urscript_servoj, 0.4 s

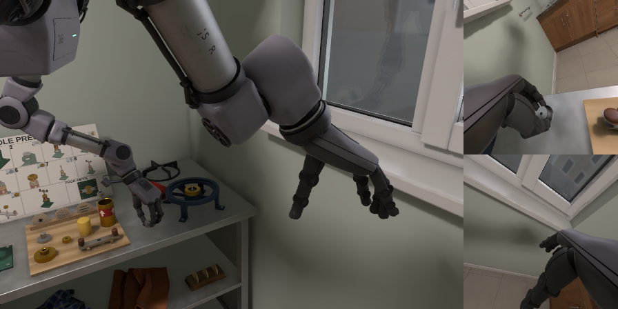R joints -46 118 119 14 -26 106, 487 -386 412, 0 0 -100, 100 0 0, 96, tips 15 -12 123, 26 105 124, 5 106 125, -16 106 122, -40 102 103. L joints -37 8 102 43 -39 -61, 179 237 46, 0 0 -100, -77 64 0, 24, tips 15 -28 124, 22 -66 125, 5 -68 124, -12 -41 58, -27 -38 54. Torso joints 722. Base. Camera 253 -793 674, 19 91 -37, 98 -21 -1
servoj([-0.8044, 2.0644, 2.0740, 0.2424, -0.4569, 1.8492]) # right
rq_move(0) # right
set_thumb([0.015, -0.012, 0.123]) # right
set_index([0.026, 0.105, 0.124]) # right
set_middle([0.005, 0.106, 0.125]) # right
set_ring([-0.016, 0.106, 0.122]) # right
set_little([-0.040, 0.102, 0.103]) # right
servoj([-0.6516, 0.1339, 1.7746, 0.7471, -0.6868, -1.0692]) # left
rq_move(192) # left
set_thumb([0.015, -0.028, 0.124]) # left
set_index([0.022, -0.066, 0.125]) # left
set_middle([0.005, -0.068, 0.124]) # left
set_ring([-0.012, -0.041, 0.058]) # left
set_little([-0.027, -0.038, 0.054]) # left
set_torso([0.722])
set_base([0.000, 0.000, 0.0000])

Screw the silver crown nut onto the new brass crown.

servoj([-0.8024, 2.0623, 2.0745, 0.2468, -0.4581, 1.8427]) # right
servoj([-0.7211, 0.1161, 1.9973, 0.2743, -0.6453, -0.2875]) # left
rq_move(234) # left
set_thumb([0.016, -0.040, 0.121]) # left
set_index([0.022, -0.060, 0.123]) # left
set_middle([0.005, -0.062, 0.123]) # left
set_ring([-0.012, -0.042, 0.056]) # left
set_little([-0.027, -0.039, 0.052]) # left
